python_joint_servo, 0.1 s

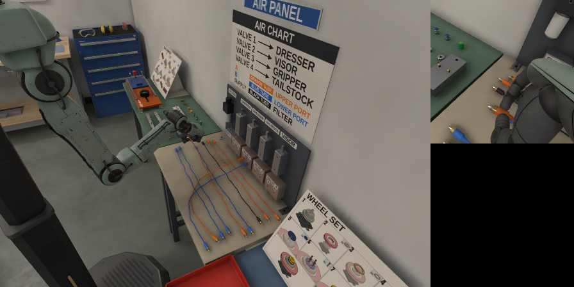R joints 5 7 103 11 -74 14, 627 26 76, 2 32 -95, 98 -21 -6, 0, tips 22 43 128, 25 69 130, 8 54 75, -13 52 68. Torso joints 744. Base. Camera -123 -789 889, 61 52 -60, 65 -76 1
arm.servo_j([0.095, 0.125, 1.806, 0.195, -1.299, 0.242])
arm.gripper.move(0.000)
arm.move_thumb(0.022, 0.043, 0.128)
arm.move_index(0.025, 0.069, 0.130)
arm.move_middle(0.008, 0.054, 0.075)
arm.move_ring(-0.013, 0.052, 0.068)
torso.move(0.744)
base.move(0.000, 0.000, 0.000)

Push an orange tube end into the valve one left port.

arm.servo_j([0.062, 0.131, 1.864, 0.083, -1.359, 0.426])
arm.move_thumb(0.023, 0.049, 0.125)
arm.move_index(0.026, 0.063, 0.127)
arm.move_middle(0.008, 0.054, 0.076)
